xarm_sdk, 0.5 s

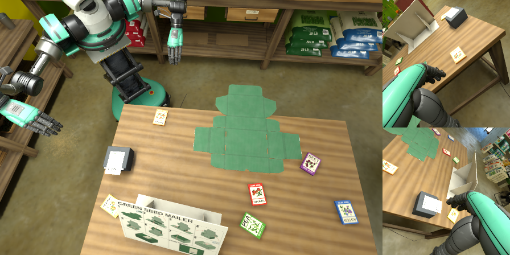R 551 -434 1130, -1 0 -100, 87 50 -1, 96, tips 15 -12 123, 21 106 124, 4 106 125, -13 107 122, -28 104 102. L 481 221 997, 0 0 -100, -64 77 -1, 96, tips 15 12 123, 21 -106 124, 4 -106 125, -13 -107 122, -28 -104 102. Base. Camera 1171 -175 1778, -34 23 -91, 63 78 -4
right.set_servo_cartesian([551.1, -434.0, 1129.9, -179.6, 0.1, 119.8])
right.set_gripper_position(850)
right.move_thumb(15.0, -12.1, 123.0)
right.move_index(21.1, 105.7, 124.2)
right.move_middle(4.0, 106.4, 125.3)
right.move_ring(-12.5, 106.7, 121.6)
right.move_little(-28.1, 104.4, 102.2)
left.set_servo_cartesian([481.5, 221.5, 997.4, -179.7, 0.1, -140.4])
left.set_gripper_position(850)
left.move_thumb(15.0, 12.0, 123.1)
left.move_index(21.1, -105.7, 124.2)
left.move_middle(4.0, -106.2, 125.3)
left.move_ring(-12.5, -106.9, 121.5)
left.move_little(-28.1, -104.4, 102.2)
base.move(0.0, 0.0, 0.0)

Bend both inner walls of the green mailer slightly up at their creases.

right.set_servo_cartesian([551.9, -433.8, 1129.5, -179.5, 0.1, 119.8])
right.move_thumb(14.9, -12.0, 123.1)
right.move_index(21.1, 105.6, 124.3)
right.move_middle(3.9, 106.3, 125.3)
right.move_ring(-12.6, 106.7, 121.6)
right.move_little(-28.2, 104.3, 102.2)
left.set_servo_cartesian([482.2, 221.6, 997.0, -179.7, 0.0, -140.4])
base.move(69.3, 146.8, -8.0)
